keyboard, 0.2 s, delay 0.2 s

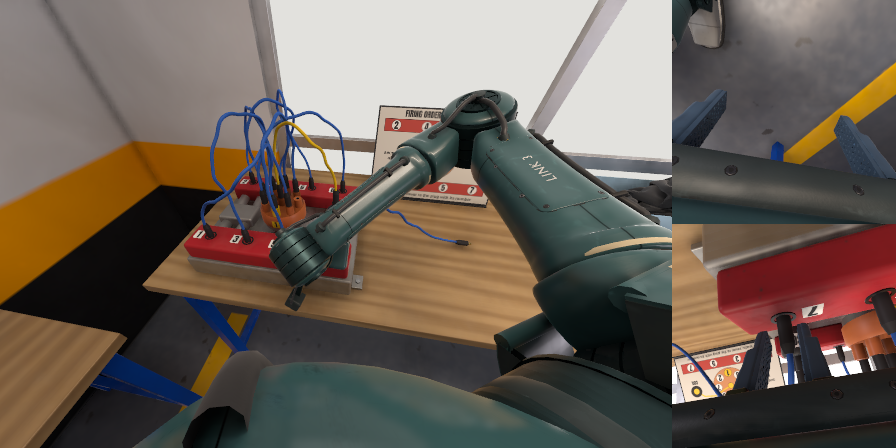R -22 377 327, 12 71 69, -98 -1 17, 27. L -362 894 -189, 2 100 0, -94 2 -33, 110. Base. Head -20 43. Camera 1319, 0 68 73, 100 0 0

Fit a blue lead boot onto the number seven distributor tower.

R> d20 r1 k8 q7 l6
